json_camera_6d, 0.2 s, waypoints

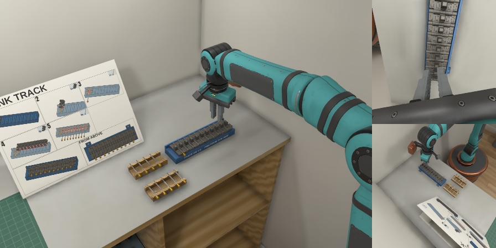R 105 -28 1165, 5 73 68, -82 -37 45, 15. Camera 824, 0 -77 -64
{"arm": {"position": [0.105, -0.028, 1.165], "rotation": [-0.577, 0.578, -0.577, -0.815, -0.367, 0.447], "gripper": 0.015}}

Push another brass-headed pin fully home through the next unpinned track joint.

{"arm": {"position": [0.047, 0.003, 1.116], "rotation": [-0.236, 0.732, -0.639, -0.971, -0.147, 0.190], "gripper": 0.015}}
